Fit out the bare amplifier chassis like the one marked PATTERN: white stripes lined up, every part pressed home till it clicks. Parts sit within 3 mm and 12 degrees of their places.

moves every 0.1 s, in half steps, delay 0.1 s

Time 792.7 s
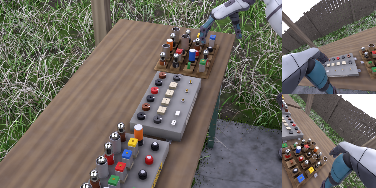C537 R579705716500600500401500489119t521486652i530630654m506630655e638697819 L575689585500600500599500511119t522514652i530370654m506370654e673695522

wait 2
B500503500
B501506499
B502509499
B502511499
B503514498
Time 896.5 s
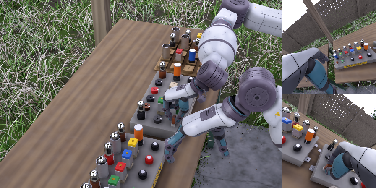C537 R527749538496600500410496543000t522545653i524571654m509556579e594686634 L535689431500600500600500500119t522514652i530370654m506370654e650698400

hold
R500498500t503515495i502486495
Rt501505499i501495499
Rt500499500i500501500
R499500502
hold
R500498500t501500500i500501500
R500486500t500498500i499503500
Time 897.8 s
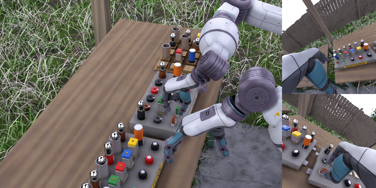C537 R528736541496600501409496542015t521533653i523582654m509554587e597679637 L535689431500600500600500500119t522514652i530370654m506370654e650698400

R521498595501482498500m500500503
R522514598499482497500
R522526589499484497500
R519528575499486497500m499500503
R516528562501488498500
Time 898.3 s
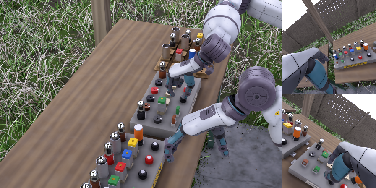C537 R534739564497600500404497527014t521533653i523582654m509554590e606683663 L535689431500600500600500500119t522514652i530370654m506370654e650698400

R512524550500492500500m500500503
R508520533500494500500
R503516521e512500519
Re505500508
hold
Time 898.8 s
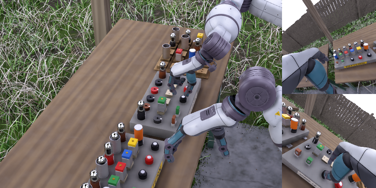C537 R536744572497600500403497523014t521533653i523582654m509554593e610685672 L535689431500600500600500500119t522514652i530370654m506370654e650698400

hold
R500500500
Ri500501500
Rt500495501i500508502m499500505
Rt500481503i501519503m498507527
Rt500466501i505535501m497535552
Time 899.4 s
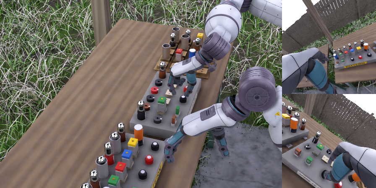C537 R536744572497600500403497523026t521527655i523591657m507554603e610686672 L535689431500600500600500500119t522514652i530370654m506370654e650698400

Rt501462497i509537497m501562551
Rt501472496m503560530
Rt500485497i505512497m502542508
Rm501520501
hold
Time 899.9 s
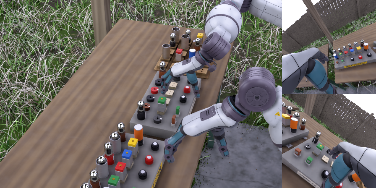C537 R536744572497600500403497523119t521487652i533629654m509627655e610686672 L535689431500600500600500500119t522514652i530370654m506370654e650698400

R500496500t500501500i501495501m500497500
R501478506500498500500t500504501i501491501m500491499
R502456513t500507501i500489501m500489500
R507442530500496500500t500510501i500490500m500490500
R512440550501492498500t500511500i500490500m500490500
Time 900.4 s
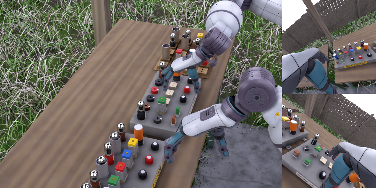C537 R537736575497600500402497521102t522494653i534617655m509618655e613683675 L535689431500600500600500500119t522514652i530370654m506370654e650698400

R517446572501488498500t500511500i500490500m500489500e551484562
R520458585499486497500t500510500i500490500m500489500e561496576
R522474594499484497500t500510500i500489500m500489500e569508583
R523484596499484497500t500511500i500489500m500489500e571516579
R522492598500484500500t500511500i500489500m500489500e575522577
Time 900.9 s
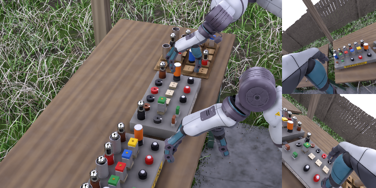C537 R543726599498600500400498507065t522513653i534598655m509598655e629683694 L535689431500600500600500500119t522514652i530370654m506370654e650698400

R522498598501484498500t500511500i500495500m500495500e575526572
R523502596501484498500t500499500i500499500m500499500e577530569
R523504596499486497500t500508499i500494499m500495499e575530561
R523510596499486497500t499500500i500498500m500498500e577532557
R523512596499484497500t500504500e580534554
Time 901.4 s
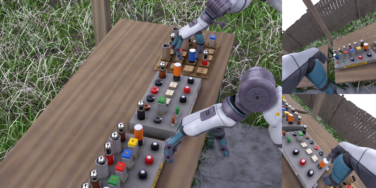C537 R549728624499600500400499492050t521521653i534591654m509592654e649691711 L535689431500600500600500500119t522514652i530370654m506370654e650698400

R521518595501484498500t500508500i500498500m500497500e578534548
R521520595501484498500t502521497i499491499m500491498e579532544
R522524594501486498500t499500500i500501500m500501500e576530537
R521526591498486499500t499493501
R520530585499486497500
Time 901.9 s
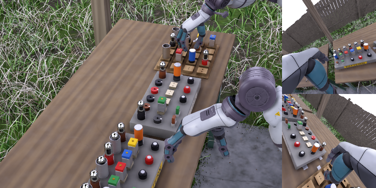C537 R555733646499600500402499480043t521527653i533590654m509591654e670699721 L535689431500600500600500500119t522514652i530370654m506370654e650698400

R516528576501488498500t500496500
R513528560501490498500
R510528544500494500500
R506524528500496500500
R505520515
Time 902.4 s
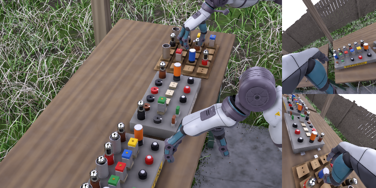C537 R558740661500600500404500472049t521523653i534592655m509593654e680704725 L535689431500600500600500500119t522514652i530370654m506370654e650698400

R501510506
hold
hold
hold
R501522498t500502500i500498500m500499500
R501542498t500506500i500495500m500495500
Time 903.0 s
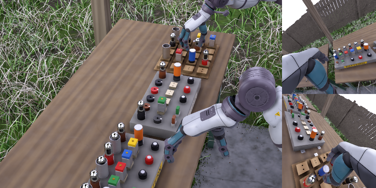C537 R558741662500600500404500472049t521523653i534592655m509593654e681705725 L535689431500600500600500500119t522514652i530370654m506370654e650698400

R503546499t500509500i500492500m500492500
R501534498t500510500i500490500m500490500
R501520498t500510500i500490500m500489500
R500510500t501507499i499496499m500496499
Rt502520494i499491497m499492496
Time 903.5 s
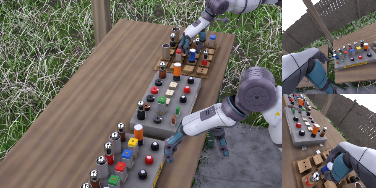C537 R559750661500600500404500472025t521535653i534580655m509581655e682707726 L535689431500600500600500500119t522514652i530370654m506370654e650698400

Rt504534487i498485495m499485493
Rt504535485i498482493m499483492
Rt504536485i497480493m499480492
hold
R500498500
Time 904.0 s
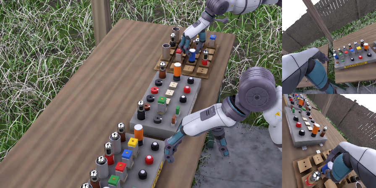C537 R559751662500600500404500472021t522539652i534580654m509581654e682707726 L535689431500600500600500500119t522514652i530370654m506370654e650698400

R500488500
R500474500
R500452500
R497432493t504535486m499481492e489478495 Le502500501
R488418469
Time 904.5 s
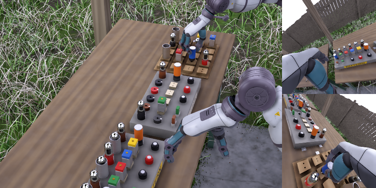C537 R559742661500600500404500472021t522538652i534580654m508581654e681705725 L535689431500600500600500500119t522514652i530370654m506370654e650698400

R478418444500502500500
R470430423t503534487i497481494m500482493
R465440412500502500500e421460468
R465450405500504500500t503533487m500483493e420454462
R465454405500504500500t503532488i498482494e422454459
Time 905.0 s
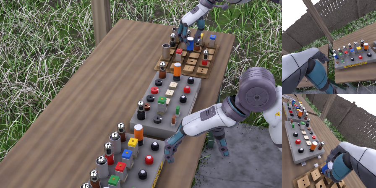C537 R552725644500600500404500473021t521538652i533579654m508580654e663695719 L535689431500600500600500500119t522514652i530370654m506370654e650698400

R464460402t503530488i498483494m499484493
R462464401500502500500t503529489i498484495
R462470399500504500500m500485494
R462472399m500485494e424464441
R463476397499504502500t502528490e428460437
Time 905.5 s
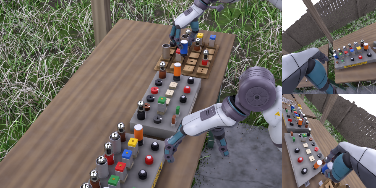C537 R541715616501600500403501476021t521538652i534579654m509581654e642685705 L535689431500600500600500500119t522514652i530370654m506370654e650698400

R463478397e431464434
R461484396501504503500i497485495e429470428
R461486396e431470422
R461492396500502500500e435474420
R461494396499502502500e438476417
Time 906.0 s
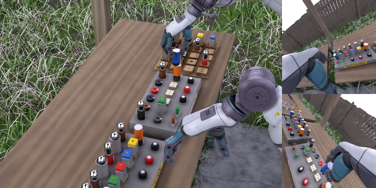C537 R531711591501600500402501479022t521538652i534579654m509580654e623677685 L535689431500600500600500500119t522514652i530370654m506370654e650698400

R461500396499504502500
R463504397
R463514397499504502500
R463524397
R462538401501504503500e457500414
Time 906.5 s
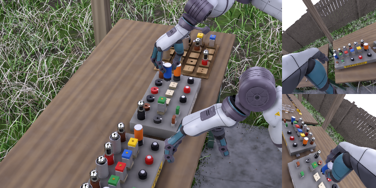C537 R521712564501600499402501482022t521538652i534579654m509580654e608674662 L535689431500600500600500500119t522514652i530370654m506370654e650698400

R467548409
R473560427
R480568445499502502500
R487566468
R493558484
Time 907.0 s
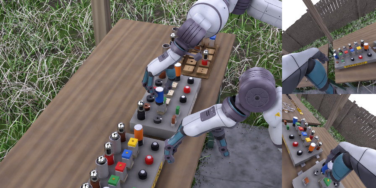C537 R513726544501600500401501484022t521538652i534579654m509580654e600679646 L535689431500600500600500500119t522514652i530370654m506370654e650698400

R497542493
R499528497
R500512500
R502504501
hold
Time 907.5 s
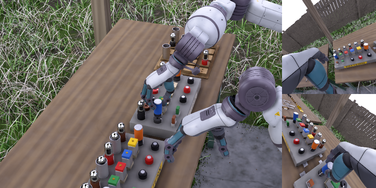C537 R512735543500600500401500485022t521538652i534579654m509580654e599682646 L535689431500600500600500500119t522514652i530370654m506370654e650698400

hold
R497498501500502500500
R497500501498504499500
R497506501
R499514502
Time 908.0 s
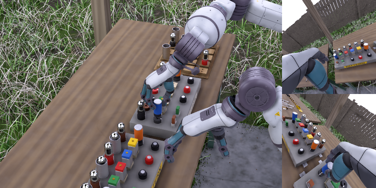C537 R512735543500600499401500486022t521538652i534579654m509580654e598683646 L535689431500600500600500500119t522514652i530370654m506370654e650698400

R499518502
R500518500
R501512498
hold
R500508500
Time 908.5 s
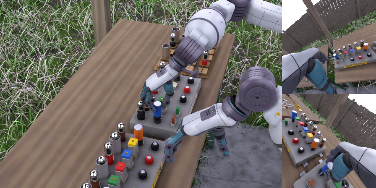C537 R512738543500600499401500486021t521538652i534579654m509580654e598684646 L535689431500600500600500500119t522514652i530370654m506370654e650698400

R500508500500500500500
hold
Rt504532488i497482494m499483493
R502514501t504535486i497481493m499481492
R504524500i497480493
R503532499t504536485
R502540501
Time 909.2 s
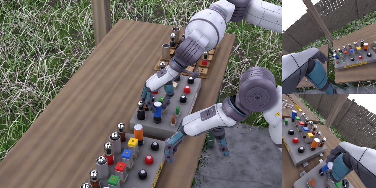C537 R513739543499600499401499486021t521538652i534579654m508580654e598685647 L535688431500600500600500500119t522514652i530370654m506370654e650698400

R500544500t505537485i497481494
R500540500t505536485i497481493
R499542502
hold
hold
